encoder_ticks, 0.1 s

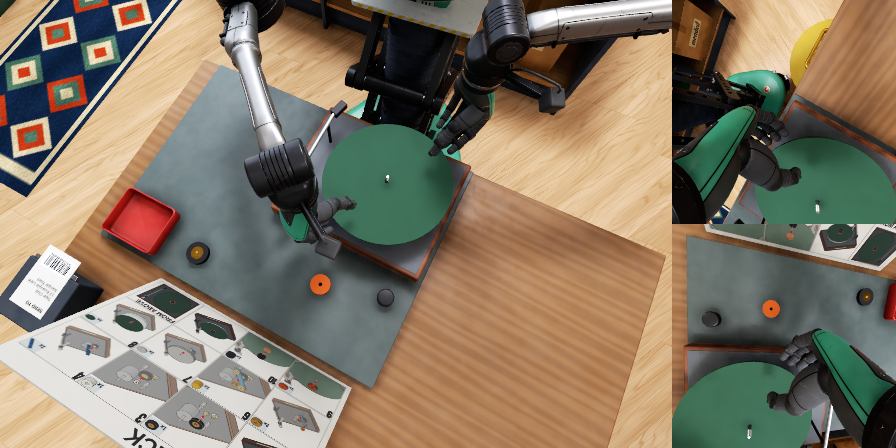R joints 96 0 -76 42 -97 99 -101, 571 47 976, -53 39 -75, 60 -44 -66, 50, tips 15 14 124, 21 79 125, 4 79 125, -12 80 122, -28 82 109. L joints 132 65 -117 137 -81 78 40, 382 169 974, 59 -33 -73, 65 -35 68, 49, tips 15 -15 125, 21 -79 126, 4 -80 126, -12 -80 122, -28 -82 109. Torso joints 232. Base. Camera 745 163 1588, -25 -18 -95, -40 92 -6
3145,2043,1188,2530,942,3179,898,50,15,14,124,21,79,125,4,79,125,-12,80,122,-28,82,109,3556,2792,714,3611,1131,2940,2499,49,15,-15,125,21,-79,126,4,-80,126,-12,-80,122,-28,-82,109,232,0,0,2048

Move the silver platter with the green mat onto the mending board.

3119,2053,1177,2552,935,3156,907,49,15,15,124,21,79,125,4,78,125,-12,80,122,-28,82,109,3523,2793,693,3619,1083,2914,2509,50,15,-15,125,21,-79,126,4,-79,125,-13,-80,122,-28,-82,109,232,0,0,2048
